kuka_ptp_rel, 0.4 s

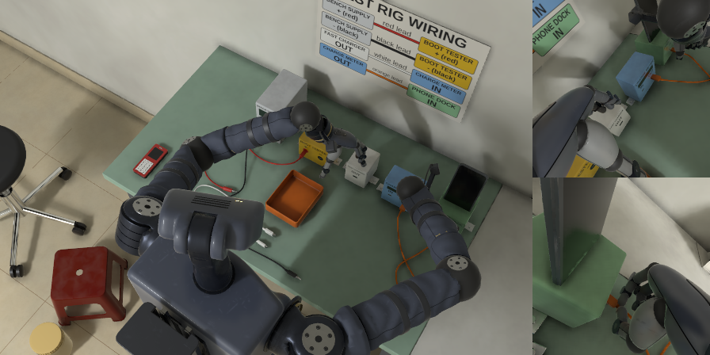R joints 87 30 -113 79 -114 93 -39, 593 -282 26, 3 0 -100, 5 -100 1, 0, tips 16 38 106, 20 53 109, 7 44 66, -10 42 59, -22 41 54. L joints 58 20 -47 94 58 -85 29, 559 12 158, -22 -17 -96, -85 51 11, 96, tips 15 12 123, 21 -106 124, 4 -106 125, -13 -107 122, -28 -104 102. Torso joints 690. Base. Camera -230 -374 1569, 39 32 -86, 59 -81 -3

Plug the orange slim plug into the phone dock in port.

R: PTP_REL {A1 0.55, A2 0.05, A3 0.23, A4 0.28, A5 0.30, A6 0.57, A7 -0.20}
R: SET_thumb({thumb_x 0.6, thumb_y 2.2, thumb_z -1.9})
R: SET_index({index_x 1.0, index_y -2.0, index_z -1.1})
L: PTP_REL {A1 -0.01, A2 0.02, A3 0.02, A4 -0.05, A5 0.03, A6 0.03, A7 -0.05}
